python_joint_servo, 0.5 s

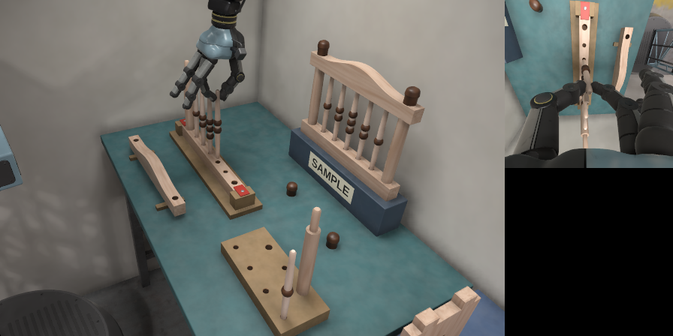R joints 45 37 52 104 -31 61 -154, 668 -80 278, -9 2 -100, -99 12 9, 4, tips 0 -16 174, 30 95 176, 0 12 177, -30 106 171. Torso joints 536. Base. Camera 145 -923 758, 49 64 -59, 81 -59 4
arm.servo_j([0.794, 0.638, 0.900, 1.820, -0.541, 1.062, -2.688])
arm.gripper.move(0.004)
arm.move_thumb(0.000, -0.016, 0.174)
arm.move_index(0.030, 0.095, 0.176)
arm.move_middle(0.000, 0.012, 0.177)
arm.move_ring(-0.030, 0.106, 0.171)
torso.move(0.536)
base.move(0.000, 0.000, 0.000)

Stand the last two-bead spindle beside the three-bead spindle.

arm.servo_j([0.773, 0.672, 0.871, 1.836, -0.573, 1.019, -2.667])
arm.gripper.move(0.000)
arm.move_thumb(0.000, 0.017, 0.156)
arm.move_middle(0.000, -0.036, 0.142)
arm.move_ring(-0.030, 0.107, 0.171)
